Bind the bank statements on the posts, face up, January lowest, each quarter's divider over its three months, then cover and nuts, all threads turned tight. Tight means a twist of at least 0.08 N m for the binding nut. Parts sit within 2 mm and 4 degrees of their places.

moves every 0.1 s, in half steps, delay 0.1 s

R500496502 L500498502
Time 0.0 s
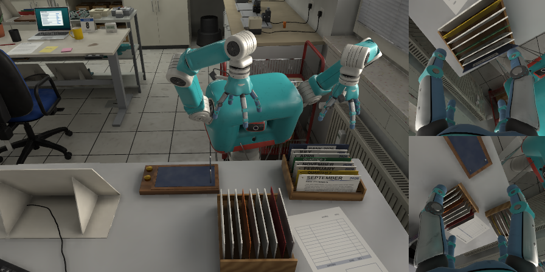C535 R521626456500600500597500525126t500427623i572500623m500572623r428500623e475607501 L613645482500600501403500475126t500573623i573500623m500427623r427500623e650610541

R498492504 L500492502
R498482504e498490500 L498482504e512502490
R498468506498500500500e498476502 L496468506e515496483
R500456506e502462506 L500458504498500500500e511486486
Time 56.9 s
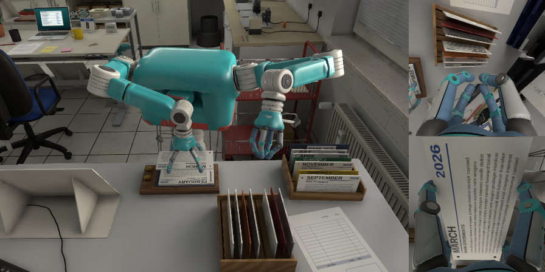C535 R475687472501600500570499571126t500418618i582500617m500581618r418500617e409611490 L537643425482585451588491453015t500514623i514500623m500486623r485500623e600604500

Ri489498505m499488505r514498506 L519500473520440509500
Ri489498505m499488505r514498506 L517508471522440509500
Ri489498505m499488505r514498506 L517528469524440511500e464498461
Ri489498505m499488505r514498506e504492502 L519550469524442511500e464504461
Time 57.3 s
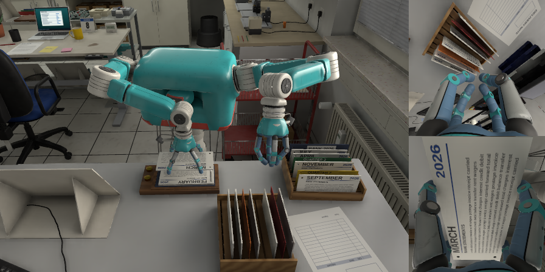C535 R475689472501600501570499571126t500418618i582500617m500581618r418500617e409611490 L542645417497593463600503502015t500514623i514500623m500486623r485500623e593603491

Ri489498505m499488505r514498506 L521572471524442511500
Ri489498505m499488505r514498506 L519586471526444511500
Ri489498505m499488505r514498506 L519594469528444511500
Ri489498505r514498506 L517590471526448509500
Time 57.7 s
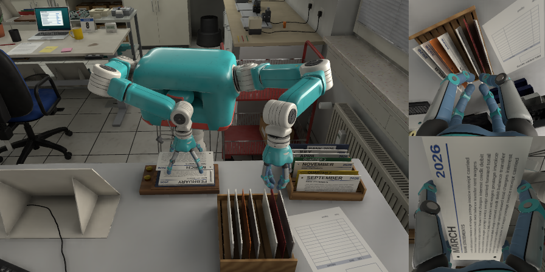C535 R475688472501600500570499572126t500418618i582500617m500581618r418500617e409610490 L546662411502599483589506546015t500514623i514500623m500486623r485500623e586607482

Ri489498505r514498506 L515574479520458507500
Ri489498505r514498506 L511552486514470505500
Ri489498505r514498506 L508528492510484504500
Ri489498505r514498506 L502510496504492502500
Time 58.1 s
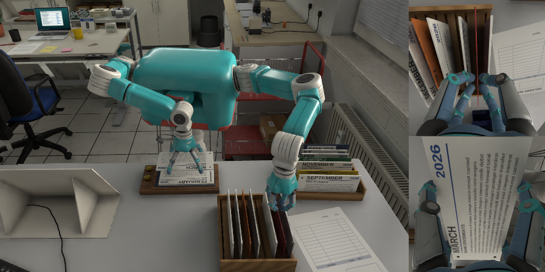C535 R475688472501600500570499572126t500418618i582500617m500581618r418500617e409610490 L549677407501600498573501569015t500514623i514500623m500486623r485500623e578615474

Ri488498505r514498506 L500500500
Ri488498505r514498506
Ri489498505r514498506
Ri489498505r514498506
Ri489498505r514498506
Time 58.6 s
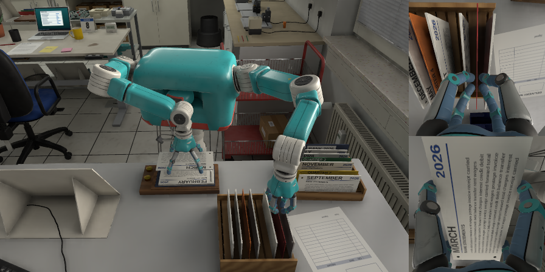C535 R475688472501600500570499572126t500418618i582500617m500581618r418500617e409610490 L550678406500600500570500571015t500514623i514500623m500486623r485500623e577617473

Ri489498505r514498506
Ri489498505r514498506
R502498498498500500500i489498505r514498506
R502500498i489498505r514498506
Ri489498505r514498506
R500500500i489498505r514498506
R500502500i488498505r514498506
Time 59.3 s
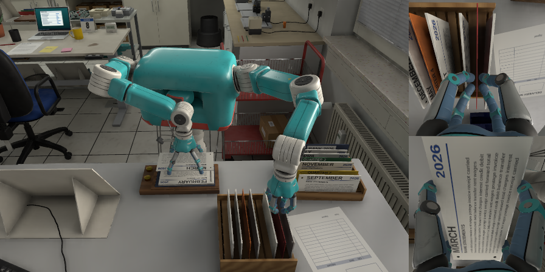C535 R476689472501600500570500572126t500418618i582500617m500581618r418500617e410611490 L550678406500600499570500571015t500514623i514500623m500486623r485500623e577617473

R500506502i488498505r514498506
R500508502i489498505r514498506
R500508502i489498505r514498506
R500506500i489498505r514498506
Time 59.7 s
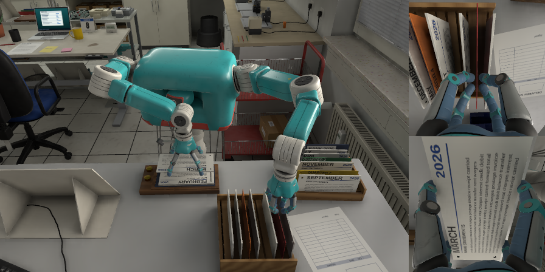C535 R476691471501600500570500572126t500418618i582500617m500581618r418500617e410612490 L550678406500600499570500571015t500514623i514500623m500486623r485500623e577617473

R500506502i488498505r514498506
R500508502i488498505r514498506
R500508502i488498505r514498506
R500506502i489498505r514498506
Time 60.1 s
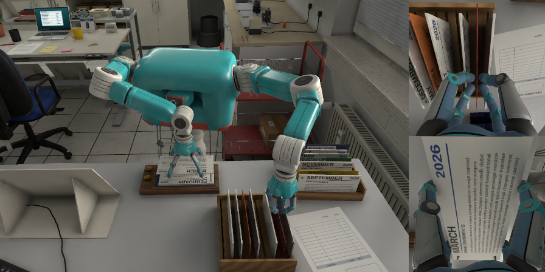C535 R476693471501600500570500572126t500418618i582500617m500581618r418500617e410613489 L550678406500600499570500571015t500514623i514500623m500486623r485500623e577617473

R500508502i489498505r514498506
R500508502i489498505r514498506
R500508500i488498505r514498506 L500498502
R500506500i488498505r514498506
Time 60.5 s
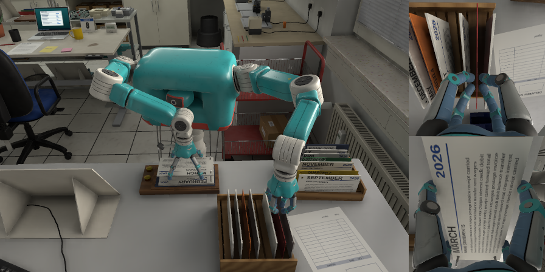C535 R476695471501600500570500572126t500418618i582500617m500581618r418500617e410614489 L550678406500600499570500571015t500514623i514500623m500486623r485500623e577617473

R500506502i488498505r514498506
R500506502i489498505r514498506 L500502502
R500506502i489498505r514498506 L502508502
R500506502i488498505r514498506 L502510500
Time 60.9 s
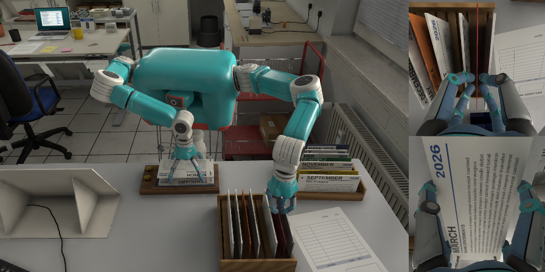C535 R476697471501600500570500572126t500418618i582500617m500581618r418500617e411615489 L549679406500600499570500571015t500514623i514500623m500486623r485500623e577617473

R500506502i488498506r514498506 L500508500500502500500
R500504502i488498506r514498506 L500508502
R502504500i488498506r514498506 L500508502
R502506500i488498505r514498506 L500508502
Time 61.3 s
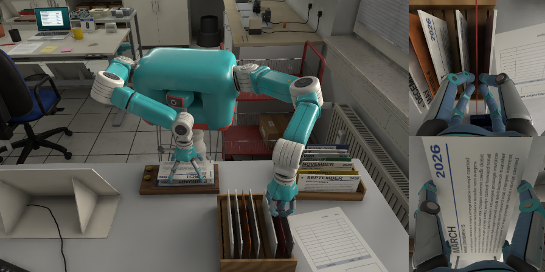C535 R476699471501600500570500572126t500419618i582500617m500581618r418500617e411616488 L550682406500600500571500570015t500514623i514500623m500486623r485500623e577618473

R500506502i488498505r514498506 L500508502
R498506502i488498505r514498506 L500508502
R500506502i488498505r514498506 L500506502
R500508502i488498505r514498506 L500502502
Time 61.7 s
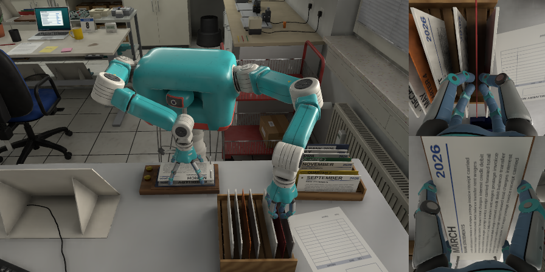C535 R476701471501600500570500572126t500419618i582500617m500581618r418500617e411618488 L550684406500600500571500570015t500514623i514500623m500486623r485500623e577619473

R500508502i488498505r514498506 L500500502
R500506502i488498505r514497506
R500504500i488498505r514497506
Ri488497506r514497506
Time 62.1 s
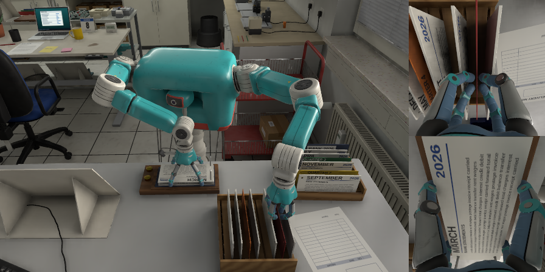C535 R476703472501600500570500572126t500419618i582500617m500581618r418500617e412619488 L550685406500600500571500570015t500514623i514500623m500486623r486500623e577620473

Ri488497506r514497506
Ri488497506r514497506
Rt500508504i489498505m500489505r512498506 Lt500499500m500501500r501500500
R500494502t500504502i495499503m500495503r505499503 Lt500495500i496500500m500504500r505500500
R500492502t500499500i500500499m500501500r499500500
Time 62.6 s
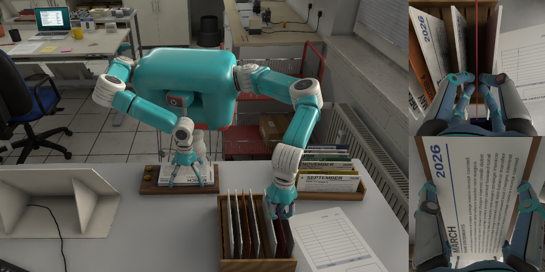C535 R476704471501600500570500572126t500418618i582500617m500581617r417500617e412619488 L550685406500600500571500570015t500514623i514500623m500486623r486500623e577620473

R502490502t500498499i502500499m500502499r499500499 Lt500495500m500504500r505500500
R502490502t500497498i503500498m500502498r498500498 Lt500495500i496500500m500504500r505500500
R500486502t500497497i504500497m500503497r497500497 Lt500495500i496500500m500504500r505500500
R500476502t500489491i511500493m500511493r489500493 Lt500501500i500500501m500500499r506500500
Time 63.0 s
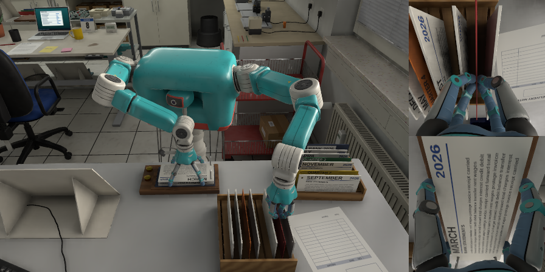C535 R476702471501600500570500572126t500415616i585500615m500584616r415500615e412619488 L550685406500600500571500570005t500508624i510500623m500490623r491500624e577620473

R500458502i509500494m500511493r490500494 L500494500t500497498i496500498m500505498r505500497
R500438502498500498500t500493494 L502488500t500493495i491500494m500510494r510500493
R502416502496496496500t500498498 L500468502t500489493i485500491m500515491r515500489
R504404500494492496500i501500499 L500444504t500489494
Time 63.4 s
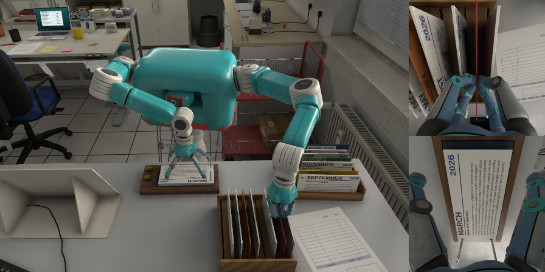C535 R476694471502600499570500572126t500405608i594500609m500594610r405500609e410613489 L550684406500600500571500570004t500508623i509500623m500491623r492500623e577619473

R508398500492488494500 L500418504t500490495i488500493r514500491
R510396498490484490500 L500400502m500513493r513500492
R510402496488482488500 L498392502
R510414496486482489500 L498396504500502500500
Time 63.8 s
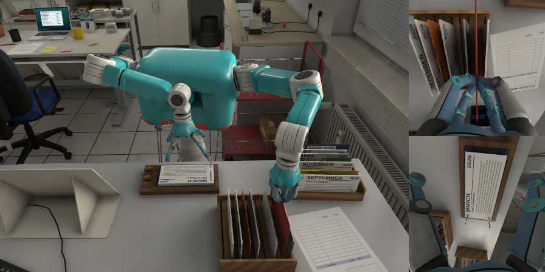C535 R477672470507600493563501577126t500405608i594500609m500595609r404500608e406602493 L550668406500600499571500571002t500507623i508500622m500492622r493500623e577613474

R512434498484480489500 L496416510500512502500
R512454496484480489500 L493438514502524504500
R512474496486482489500 L489462518502538504500
R512488494486482489500 L483484525500550506500
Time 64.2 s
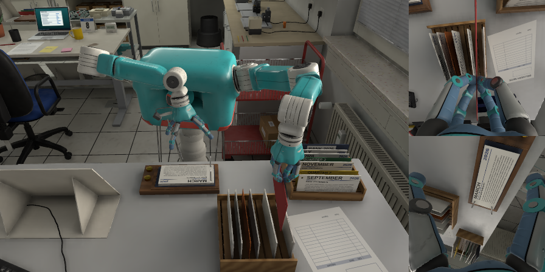C535 R480657468518597482550507586126t500405608i594500609m500595609r404500608e402596496 L548649408498600500579502561002t500507623i508500622m500492622r493500623e574606475

R510494494486480489500 L481494529498558510500
R510494496486480489500 L481498531498562510500
R512494496486480489500 L479498531496564510500e521496513
R512494494486480489500 L479498531496564512500
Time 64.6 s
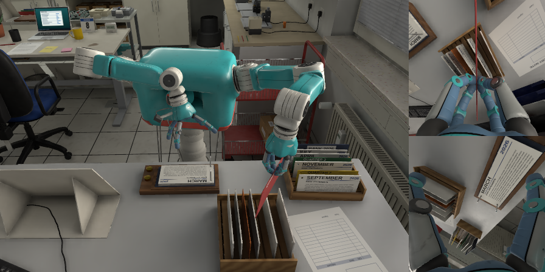C535 R483656467530592475538513592126t500405608i594500609m500595609r404500608e398596495 L544648414492600502598508520002t500507623i508500622m500492622r493500623e578606478

R512494496486482489500 L479496533494562512500
R510494496486482489500 L479498531494562510500t500490494m499513492r513500493
R510494494486480489500 L479496531492562512500
R510494494484480489500 L479496531492562512500
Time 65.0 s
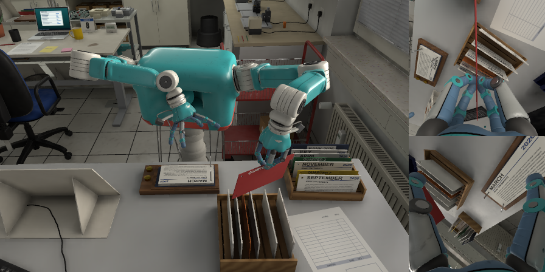C535 R486655465541586470525521594126t500405608i594500609m500595609r404500608e394598495 L539648421484599504595516472002t500507623i508500622m500492622r493500623e583606480

R512496496484480489500 L479498531490562512500
R512494494486480489500 L479498533488564512500i489500494m499513492r513500492
R512494494486482489500 L479496531488562512500m499513492
R510494494485482487500 L479498531488562512500m499513492
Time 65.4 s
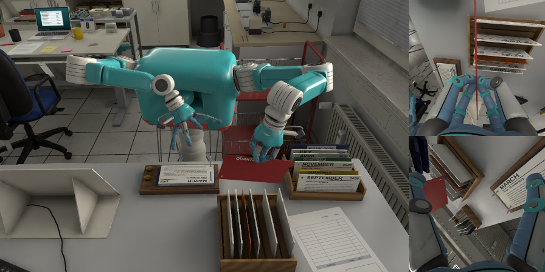C535 R488654463552579468514529595126t500405608i594500609m500595609r404500608e390602494 L535648427478597506573520435001t500507623i508500622m500492622r493500623e587608483

R510494494485480487500 L479498531487562515500m498513492
R512494494486480489500 L481498531485560515500m498513492
R514494495486480489500 L481496531483560515500m498514492r512500493
R512494494486480489500 L479496533483560515500m498514492
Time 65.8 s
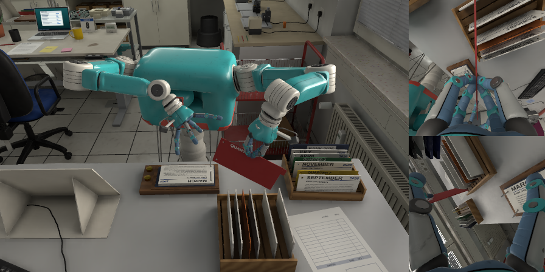C535 R491653462563570468504539592126t500405608i594500609m500595609r404500608e387607493 L530648433471595508534518408001t500507623i508500622m500492622r493500623e590610485

R510494494486482489500 L479498531481560515500m498514492
R510494494486482489500 L479498531481560515500m498514492e512504512
R512494494486480489500e490522496 L479498531481558515500m498514492
R512494494484480489500e494520496 L479496533479558515500t499489493m498514492
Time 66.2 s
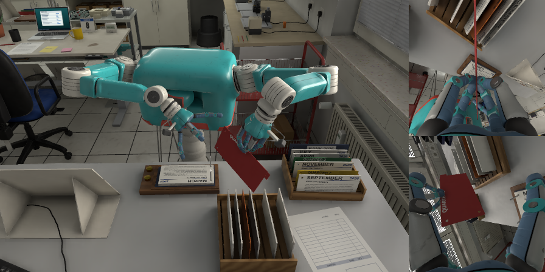C535 R494652460575560471493551586126t500405608i594500609m500595609r404500608e384612492 L525648441463592510481503402001t500507623i508500622m500492622r493500623e593612487

R510496494486482489500e494522496 L479498531477558515500t499489493m498514492
R510496496488484490500 L479498531475558517500t499489493m498514492
R518502493492488492500 L479496531475556517500m498514492
R530510493494492494500 L481498529477554515500t499489493m498514491
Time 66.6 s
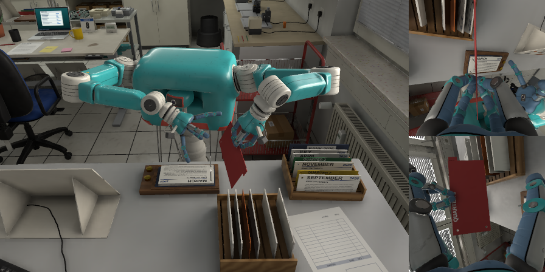C535 R496652458582551475487560579126t500405608i594500609m500595609r404500608e383616491 L520648447456589511442482420001t500507623i508500622m500492622r493500623e596614489

R544520490 L485498525478546513500t499489493m498514491
R552526488 L487498521482534511500t499489493m498514491
R548524490500500500500 L493496514490522506500t499489493m498514491
R532516495 L498498506496510502500t499489493m498514491
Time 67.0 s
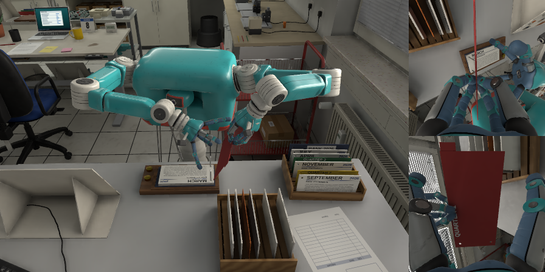C535 R506657455584549477485562577126t500405608i594500609m500595609r404500608e391622489 L517648452452587513423466445001t500507623i508500622m500492622r493500623e598616490

R516508497 L498498502t499489493i490500494m498514491
Lt499489493m498514491
Lt499489493m498514491
L500496502t499489493m497514491
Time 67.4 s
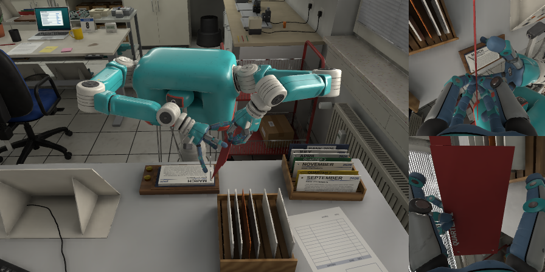C535 R509659455584549476486562577126t500405608i594500609m500595609r404500608e396624488 L517648453452587513422465448001t500507622i508500622m500492622r493500623e598616490

Rt500502501i498500501m500498501 Lt499489493m497514492
R512502500500496496500t500510508i489500507m500489507r509500506 Lt499489493m497514492
R528510495500492488500t500512510i488500509m500488509r511500508 Lt499489493i490500495m497514492
R526512495500494490500t500511509i488500508m500488508r511500507 Lt499489493m497514491
R512504500t500513508i488500508m500487508r509500505 Lt499489493m497514491
